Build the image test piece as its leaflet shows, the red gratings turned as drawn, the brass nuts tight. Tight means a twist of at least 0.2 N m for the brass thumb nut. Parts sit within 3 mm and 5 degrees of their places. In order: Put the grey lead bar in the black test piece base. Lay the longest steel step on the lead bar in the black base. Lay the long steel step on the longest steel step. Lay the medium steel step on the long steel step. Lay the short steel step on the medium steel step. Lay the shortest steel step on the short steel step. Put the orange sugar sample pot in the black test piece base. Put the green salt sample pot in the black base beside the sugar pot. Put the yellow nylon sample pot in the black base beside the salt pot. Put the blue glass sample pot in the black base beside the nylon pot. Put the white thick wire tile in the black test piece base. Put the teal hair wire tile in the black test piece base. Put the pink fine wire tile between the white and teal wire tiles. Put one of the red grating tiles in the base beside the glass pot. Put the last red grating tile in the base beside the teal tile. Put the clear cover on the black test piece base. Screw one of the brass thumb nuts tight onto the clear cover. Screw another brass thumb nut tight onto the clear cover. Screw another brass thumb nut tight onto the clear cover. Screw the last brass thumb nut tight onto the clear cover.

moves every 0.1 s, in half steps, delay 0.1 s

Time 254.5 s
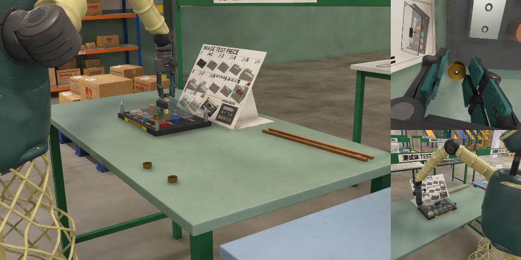C516 R465596738500600500405500467033e418454667

R498500500500420500500
R502500500500402502500
R500500500500390502500
R498500500500384500500
R500500500500384500500
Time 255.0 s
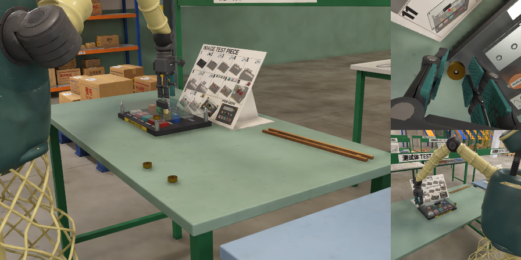C516 R465596738500600500463500407033e433452663

R500498500500394500500
R500498500500406500500
R498500500500410500500
R500500500500402500500
R500500498500390500500
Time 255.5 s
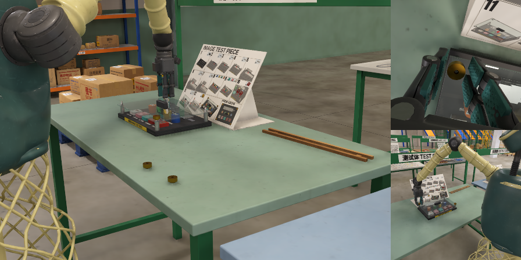C516 R465596738500600500556500417033e449452657

R500500498500384500500
R500500500500384500500
R500500500498386500500
R500500500500384500500e572532474
R500500500500382500500
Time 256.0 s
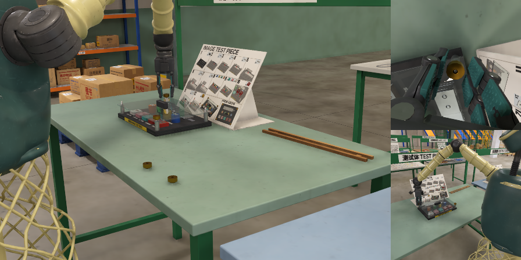C516 R465596738501600500599500513033e467457651

R500500500500384500500
R498500500500386500500
R498500500500390500500e556540478
R500500498500390502500
R500500498500388502500
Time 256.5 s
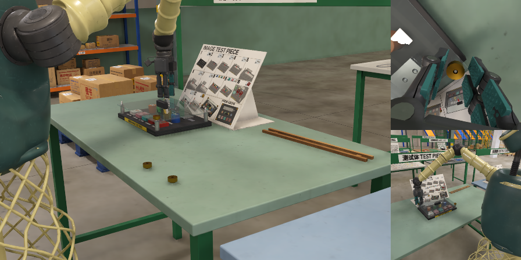C516 R465596738500600500533500594033e484467644

R500500500500392500500
R496500500500394500467e533536487
R498500500500422500500
R500502500500466500500
hold
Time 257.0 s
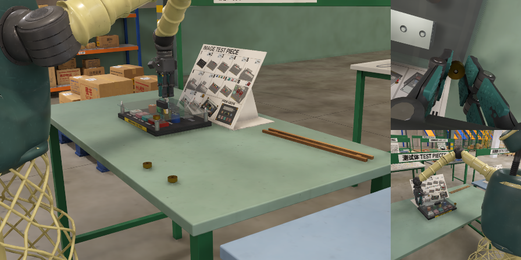C516 R465596738500600500449500586021e494476640

R500502500
R500502500500528500500
R500502500500572500500e481480510
R500502500500602500500
R500502500500608500500
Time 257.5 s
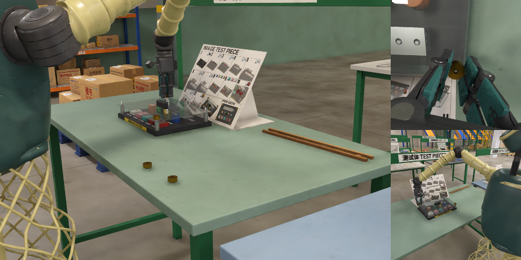C516 R465596738499600500481500598020e492474641

R500502500500612498500e457464517
R500502500500612498500
R500502500500612500500
R500502500498610500500
R500502500498610498500e444468524
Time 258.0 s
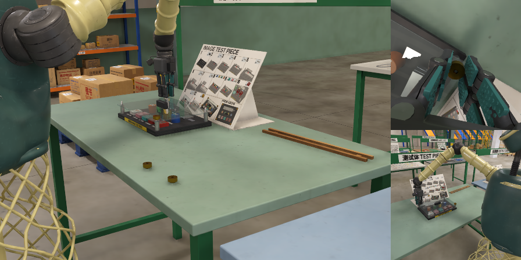C516 R465596738499600501577500564020e481464646

R500502500498610498500
R500502500498610500500
R500502500498610500500
R500502500498610498500
R500502500498610498500
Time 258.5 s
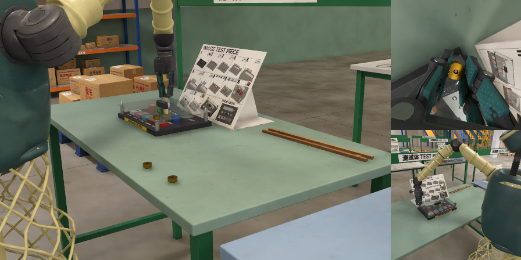C516 R465596738499600500594501465020e465456652

R500502500500610498500e432486525
R500502500498610498500
R500502500498610498500
R500502500498610498500
R500502500498610498500
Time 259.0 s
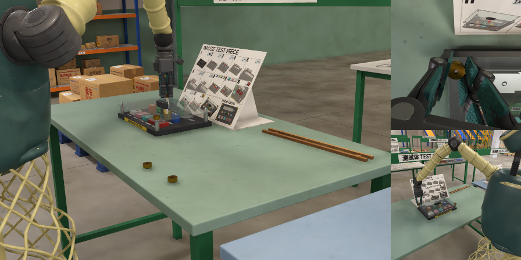C516 R465596738499600500514500401020e446452658

R500502500498610498500e428504526
R500502500498610498500
R500502500498612498500
R500502500500586498500
R500502500500542498500
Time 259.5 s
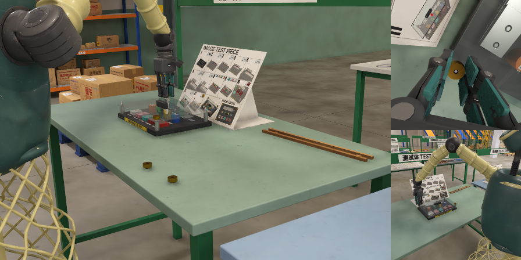C516 R465596738499600500423499436021e427453665

hold
R502502500500506500500
hold
hold
R500502500500522500500e510498497
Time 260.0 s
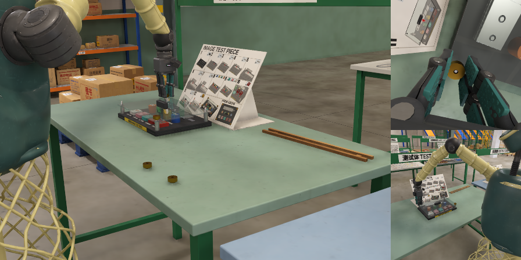C516 R465596738500600500417500444021e423453666

R500502500500538500500e518498497
R500502500500528500500
R500502500500512500500
hold
hold
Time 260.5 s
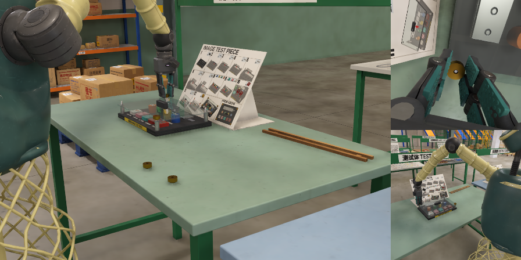C516 R465596738500600500409500458022e425453665

R500502500500504500515
R500502500500504500514
hold
hold
hold
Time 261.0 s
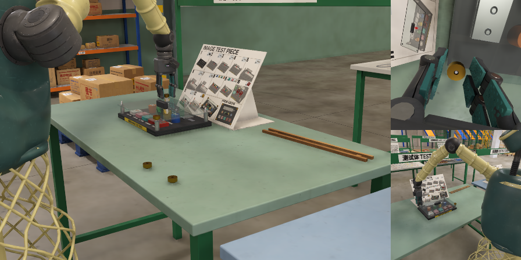C516 R465597738500600500408500460037e425453665

hold
R500484500
R500466500
R500438500e498464476
R498422498e515452463
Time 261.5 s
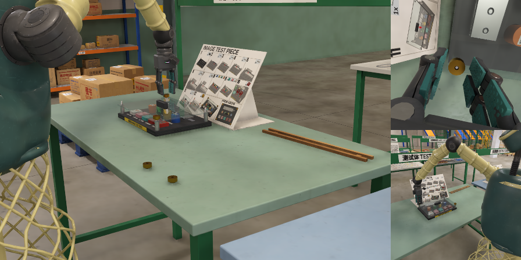C516 R465592738500600500408500460037e424451664

R500432500e515458467
R502456500e504476480
R500480502e499490492
Re500498498
hold
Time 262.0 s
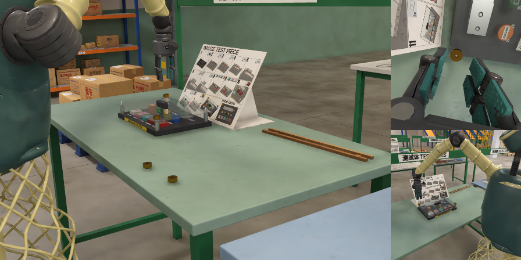C516 R465579738500600500408500460037e426442657

hold
B496500496
B486500485
B472501471
R501492490 B459502457
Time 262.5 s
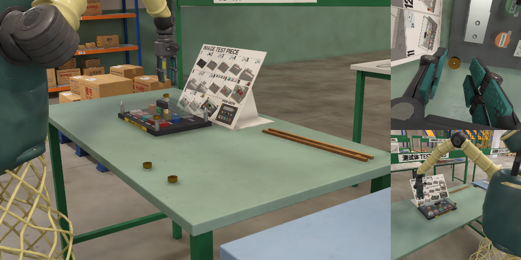C516 R468580732500600499407499463037e426442654

B449502448
B445503444
R498500500 B445503443
B449503450
B457502459
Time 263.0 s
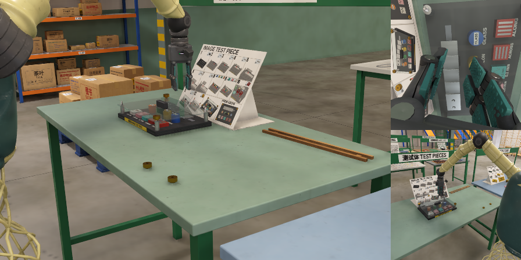C516 R484579679500600500402500482037e427442614

R498500504 B469501471
B484500486
R499506510
R501506508
hold
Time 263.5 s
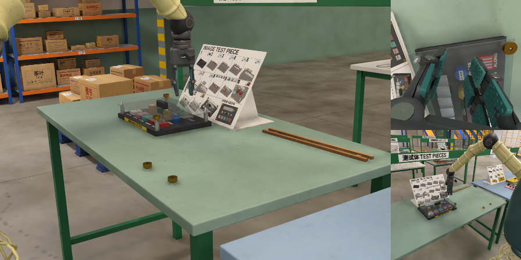C516 R486579660500600500401500490037e424442594

hold
hold
hold
hold
hold
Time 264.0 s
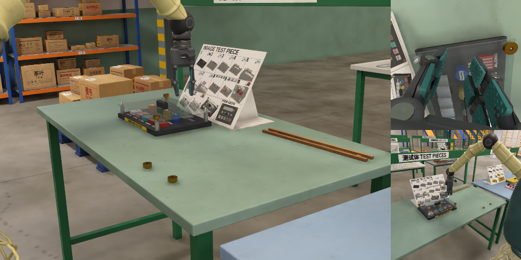C516 R486579660500600500401500490037e424442595

R499500482500494500500
R497506460500488500500
R496510428500476500500
R496512402500464500507
R495514386500454500500
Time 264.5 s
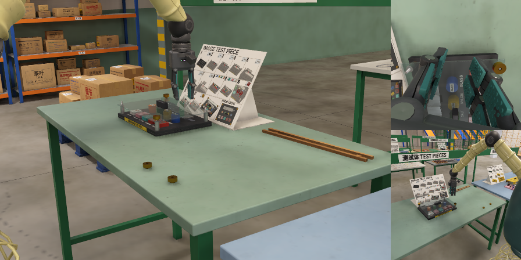C516 R486581648500600500403500476037e426438590

R493516380500446500500
R493516380500442500500e555466411
R495516380498440500500e555472409
R495516380498436500500
R495516382498434500500
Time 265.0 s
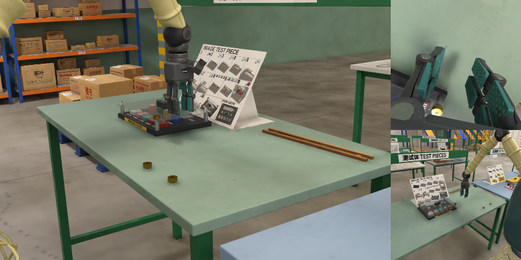C516 R484585616500600500429501429044e440428567

R493516382498434500500
R495514382498434500500
R495516380498434500500
R495516380498436500500
R493516380498438500500e535498409
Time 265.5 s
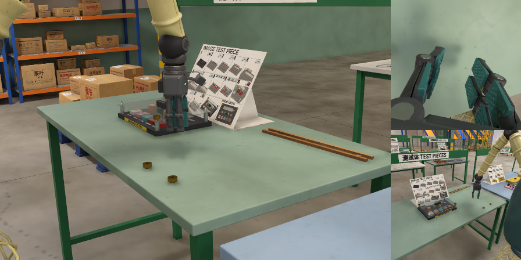C516 R482590583500600501486501401044e452424542

R493516382498440500500e531500409
R495518380498444500500e523502416
R495518380498450500500e516502421
R495522384498456500500e515506435
R496528398498464498500e517510457
